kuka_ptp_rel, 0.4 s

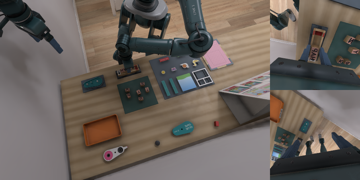R joints 93 12 -62 58 77 -115 44, 567 -103 1104, 0 0 -100, 0 -100 0, 110. L joints 72 41 -91 113 -107 84 -150, 391 135 845, 0 -1 -100, 68 73 0, 32. Torso joints 391. Base. Camera 707 397 1532, -30 -22 -93, -50 87 -4

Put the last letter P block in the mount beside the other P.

L: PTP_REL {A1 0.76, A2 0.56, A3 2.10, A4 -0.59, A5 1.57, A6 1.69, A7 8.96}
L: GRIP(28.0)
